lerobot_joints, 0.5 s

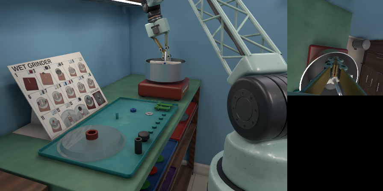R joints 54 47 64 -16 80 -141, 486 -780 186, -33 -1 -94, -94 -2 33, 0. Torso joints 22. Base. Camera 118 536 408, 35 -88 -31, -93 -37 0
{"j1.pos": 53.9, "j2.pos": 47.4, "j3.pos": 64.3, "j4.pos": -15.9, "j5.pos": 79.8, "j6.pos": -140.6, "grip.pos": 0, "t1.pos": 22.4, "forward.pos": 0.0, "left.pos": 0.0, "turn_left.pos": 0.0}

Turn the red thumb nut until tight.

{"j1.pos": 53.2, "j2.pos": 48.7, "j3.pos": 63.3, "j4.pos": -15.7, "j5.pos": 79.8, "j6.pos": -140.0, "grip.pos": 0, "t1.pos": 22.3, "forward.pos": -0.1, "left.pos": 0.0, "turn_left.pos": 0.0}
